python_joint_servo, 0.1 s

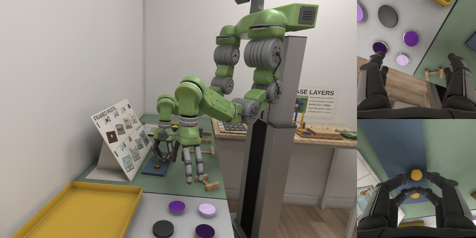R joints -37 7 36 61 139 123 23, 461 102 38, 4 7 -100, -88 48 0, 18, tips 18 -17 146, 18 18 146, -18 6 142, -18 -6 142. L joints 31 -24 78 60 63 -151 132, 411 394 139, 0 0 -100, 17 -98 0, 126, tips 18 74 147, 18 -74 147, -18 -74 147, -18 74 147. Torso joints 735. Base. Camera 549 1036 478, -16 -95 -26, -99 15 4
right.servo_j([-0.651, 0.115, 0.629, 1.060, 2.424, 2.153, 0.408])
right.gripper.move(0.018)
right.move_thumb(0.018, -0.017, 0.146)
right.move_index(0.018, 0.018, 0.146)
right.move_middle(-0.018, 0.006, 0.142)
right.move_ring(-0.018, -0.006, 0.142)
left.servo_j([0.534, -0.419, 1.367, 1.047, 1.098, -2.641, 2.309])
left.gripper.move(0.126)
left.move_thumb(0.018, 0.074, 0.147)
left.move_index(0.018, -0.074, 0.147)
left.move_middle(-0.018, -0.074, 0.147)
left.move_ring(-0.018, 0.074, 0.147)
torso.move(0.735)
base.move(0.000, 0.000, 0.000)

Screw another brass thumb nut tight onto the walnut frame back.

right.servo_j([-0.646, 0.093, 0.707, 1.069, 2.357, 2.263, 0.327])
right.gripper.move(0.003)
right.move_thumb(0.018, -0.005, 0.142)
right.move_index(0.018, 0.001, 0.140)
right.move_middle(-0.018, 0.001, 0.140)
right.move_ring(-0.018, -0.001, 0.140)
